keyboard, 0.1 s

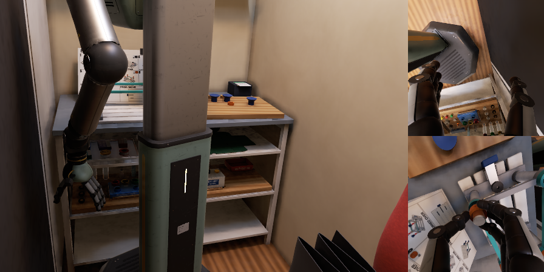R -239 329 1669, 0 100 -8, -1 -8 -100, 28, tips 0 -19 145, 23 11 144, 0 26 147, -23 10 144. L -380 630 984, -2 100 -2, -100 -2 5, 126, tips 0 76 145, 23 -74 147, 0 -74 147, -23 -74 147. Base. Camera 1301, 2 35 94, 100 -6 0

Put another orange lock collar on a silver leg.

R> f2 x15
